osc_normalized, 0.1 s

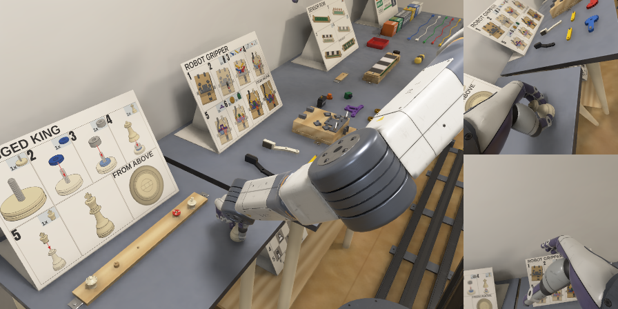R 571 -49 493, 39 65 -65, 91 -39 15, 96, tips 15 -12 123, 21 106 124, 4 106 125, -13 107 122, -28 104 102. L 433 336 23, 4 -1 -100, -64 76 -4, 22, tips 24 -30 123, 24 -68 125, 4 -67 124, -10 -42 56, -22 -42 51. Camera 81 928 719, 44 -69 -57, -83 -56 3

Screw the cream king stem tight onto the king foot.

[0.000, -0.003, 0.001, 0.000, 0.000, 0.000, -1.00, 0.000, 0.000, 0.000, 0.000, 0.000, 0.000, 0.000, 0.000, 0.000, 0.000, 0.000, 0.000, 0.000, 0.000, 0.000, 0.000, 0.000, 0.000, 0.000, 0.000, 0.000, 0.85, 0.000, 0.000, 0.000, 0.000, 0.000, 0.000, 0.000, 0.000, 0.000, 0.000, 0.000, 0.000, 0.000, 0.000, 0.000]
